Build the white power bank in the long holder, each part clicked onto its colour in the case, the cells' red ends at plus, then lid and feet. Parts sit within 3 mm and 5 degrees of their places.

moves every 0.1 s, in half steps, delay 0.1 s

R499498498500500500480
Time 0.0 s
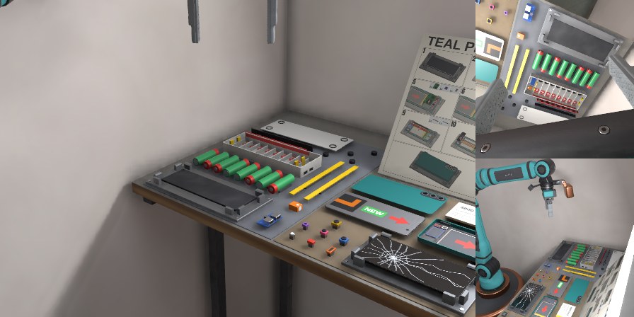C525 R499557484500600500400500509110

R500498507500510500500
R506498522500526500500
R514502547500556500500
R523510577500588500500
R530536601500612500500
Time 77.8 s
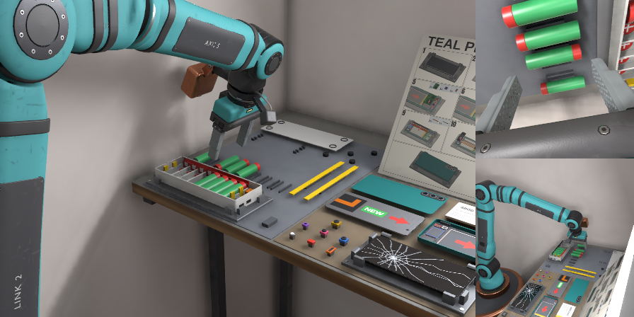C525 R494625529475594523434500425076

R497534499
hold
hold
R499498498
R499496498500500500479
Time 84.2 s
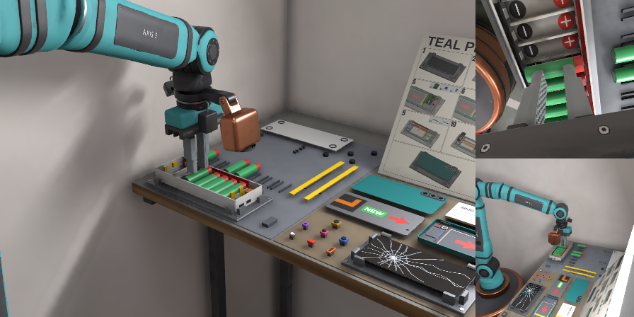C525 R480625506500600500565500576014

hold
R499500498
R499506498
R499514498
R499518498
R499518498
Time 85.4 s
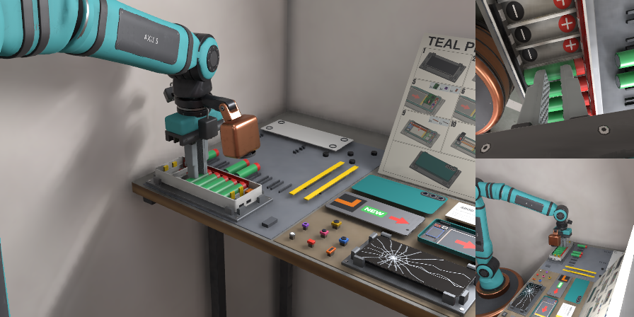C525 R480628506500600500565500576014

R504474502
R522468513
R544470523500500500540
R572484539500500500540
R594492551500500500540
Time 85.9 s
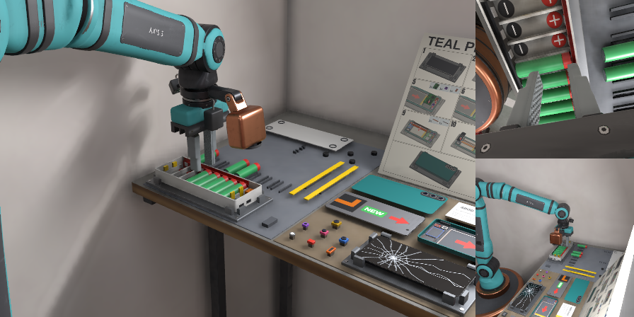C525 R484624508500600500565500576039

R602496553500500500526
R596498552
R574504538
R548510525
R523508512
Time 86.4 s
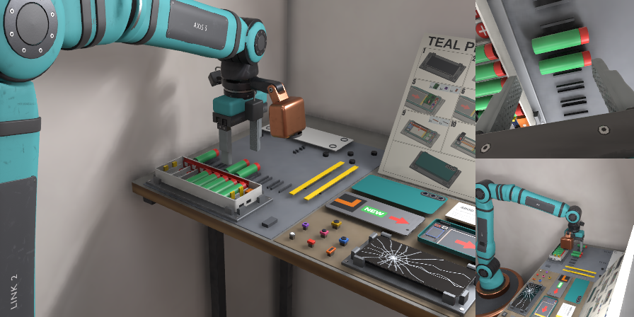C525 R503624519500600500565501576076

R508504505
hold
hold
R496516498
R496532498
R496540498
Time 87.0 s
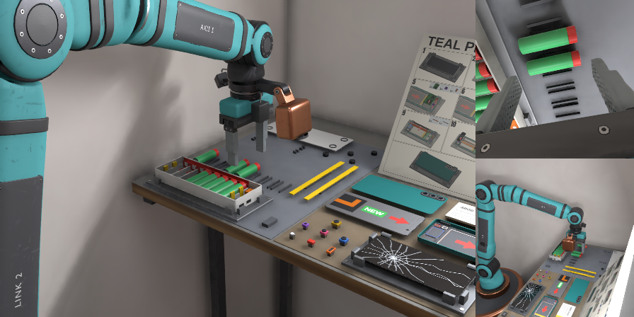C525 R505626520500600500565500576076

R499534498
R499518498
hold
hold
R497496499500500500479
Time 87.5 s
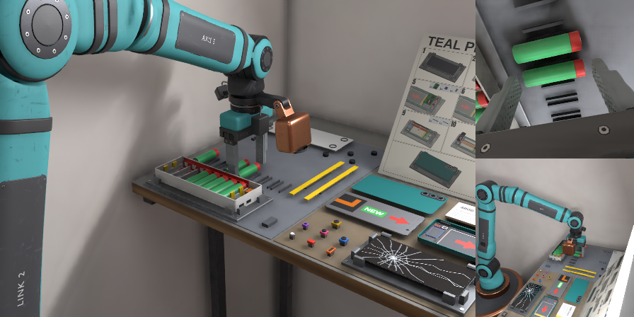C525 R505632520500600500565500576076

hold
hold
hold
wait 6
R496468498
R492442495
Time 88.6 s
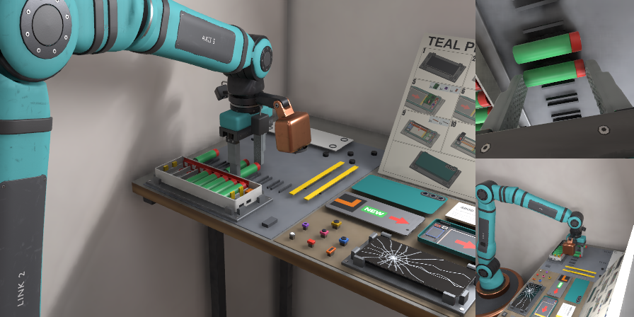C525 R505632520500600500565500576064

R473418490
R448418480
R413438471
R386466461
R374490457
